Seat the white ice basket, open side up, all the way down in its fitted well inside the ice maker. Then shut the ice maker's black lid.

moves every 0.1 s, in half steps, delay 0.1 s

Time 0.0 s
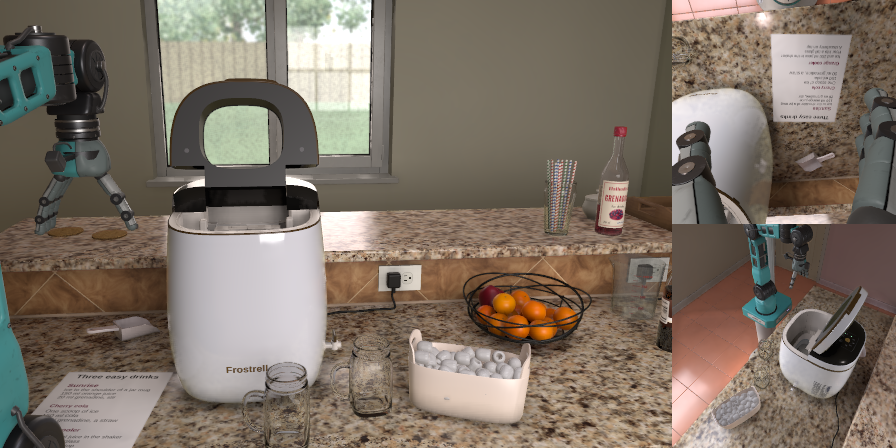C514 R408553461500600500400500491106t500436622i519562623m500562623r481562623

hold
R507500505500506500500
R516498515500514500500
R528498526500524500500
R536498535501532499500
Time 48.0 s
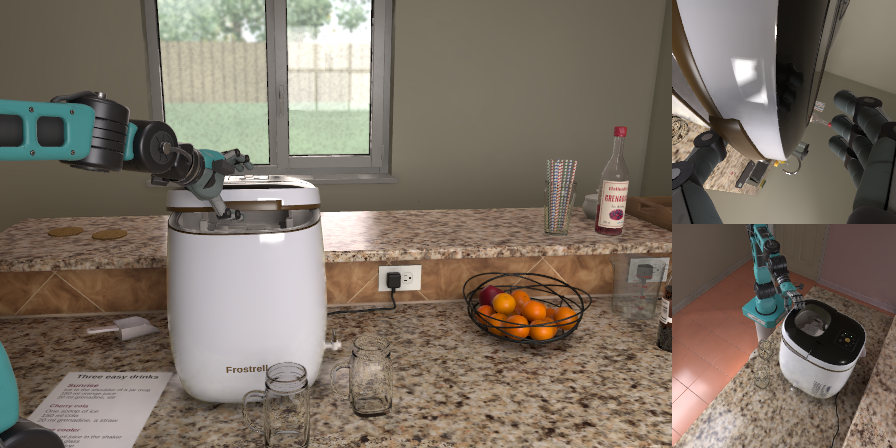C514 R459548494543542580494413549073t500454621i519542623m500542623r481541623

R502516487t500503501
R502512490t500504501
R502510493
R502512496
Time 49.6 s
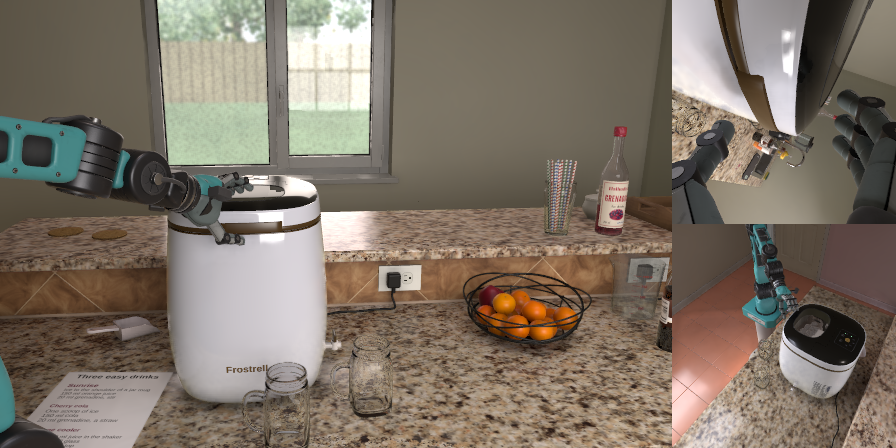C514 R460554486546542578494414550077t500454622i519545623m500545623r481546624

R506434449488504495500t500488500i500511500m500511500r500511500
R505452463492504497500t500492500
R503472479t500495500
hold
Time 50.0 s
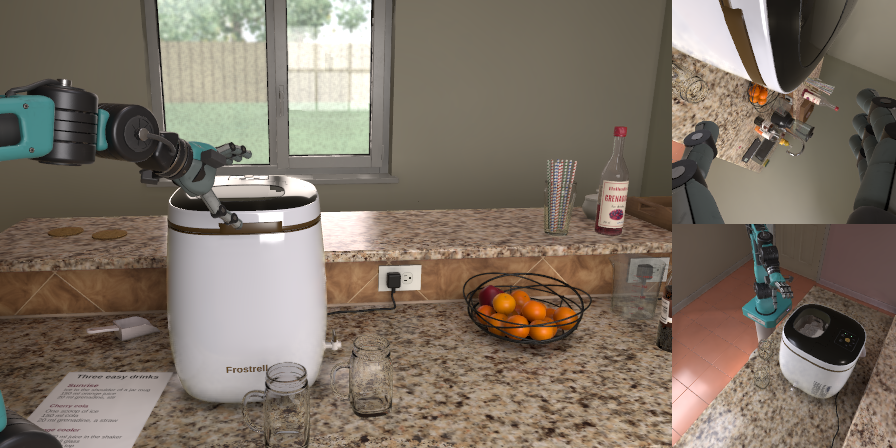C514 R461543476550547573494418557101t500442622i519558623m500558623r481558623

hold
hold
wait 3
R500500500499500499500
hold
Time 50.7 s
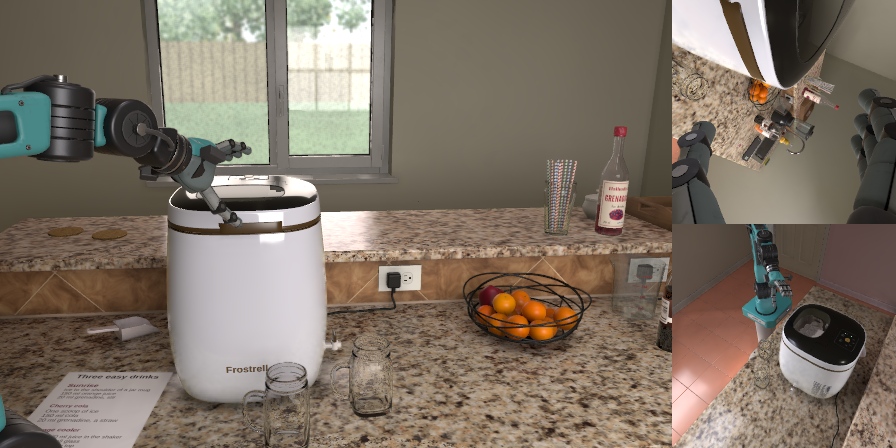C514 R461542476550547573494418557103t500440622i519558623m500558623r481558623

hold
hold
hold
hold
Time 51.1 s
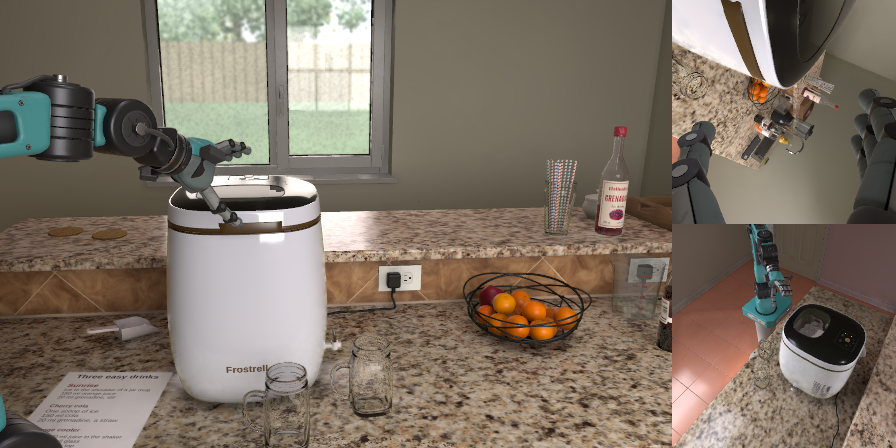C514 R461542476550547573493418557103t500440622i519558623m500558623r481558623

hold
hold
hold
hold
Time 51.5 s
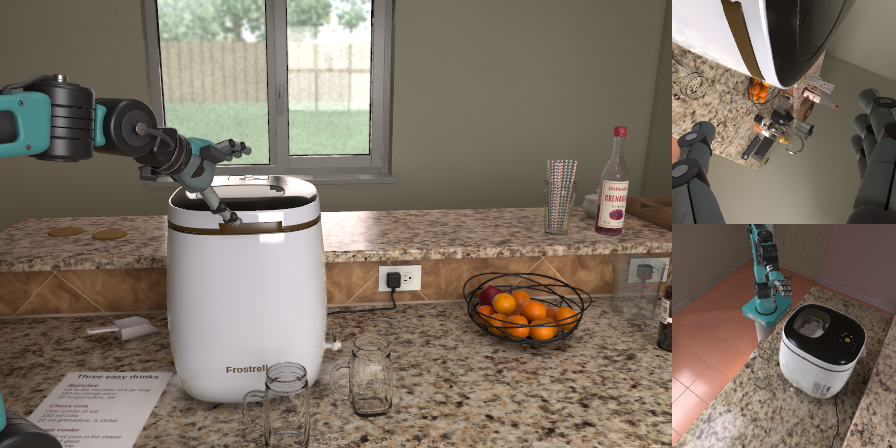C514 R461542476550547573493418557103t500440622i519558623m500558623r481558623

done
